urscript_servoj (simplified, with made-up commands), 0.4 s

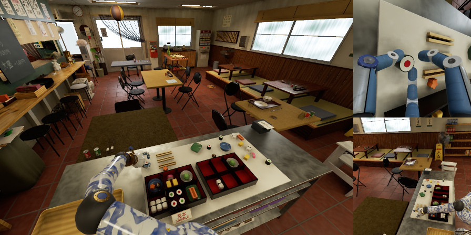R joints -61 74 -59 84 28 34 123, 651 119 858, 44 -48 -76, -38 -87 32, 30, tips 0 -24 147, 18 10 145, -21 13 146. Torso joints 554. Base. Camera 25 123 1598, 79 -27 -55, -32 -95 0
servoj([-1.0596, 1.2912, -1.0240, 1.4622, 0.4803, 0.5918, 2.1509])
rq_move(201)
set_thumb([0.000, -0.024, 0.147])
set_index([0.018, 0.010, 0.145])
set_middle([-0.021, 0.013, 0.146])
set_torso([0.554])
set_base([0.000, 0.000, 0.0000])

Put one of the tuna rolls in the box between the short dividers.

servoj([-1.0915, 1.1118, -1.0615, 1.6674, 0.4435, 0.5252, 2.0298])
rq_move(228)
set_thumb([0.000, -0.021, 0.146])
set_index([0.017, 0.010, 0.145])
set_middle([-0.018, 0.009, 0.145])
